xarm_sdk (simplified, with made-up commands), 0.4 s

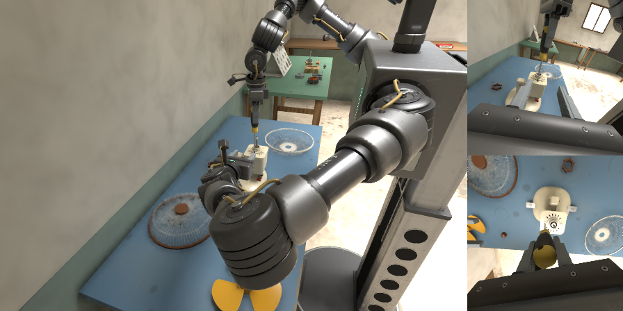R 455 -34 328, 0 0 -100, 33 -94 0, 33. L 439 140 272, 0 -98 -18, -100 0 0, 50. Base. Camera 206 800 728, 32 -78 -55, -93 -36 -3
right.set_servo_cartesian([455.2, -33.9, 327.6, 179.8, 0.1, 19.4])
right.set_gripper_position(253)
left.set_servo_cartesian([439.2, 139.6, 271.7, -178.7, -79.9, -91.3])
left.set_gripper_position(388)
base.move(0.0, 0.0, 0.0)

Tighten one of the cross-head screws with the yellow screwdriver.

right.set_servo_cartesian([455.7, -32.2, 324.4, 180.2, 0.1, -33.0])
right.set_gripper_position(153)
left.set_servo_cartesian([439.7, 139.7, 271.3, -178.8, -79.9, -91.2])
base.move(0.1, 0.0, 0.0)
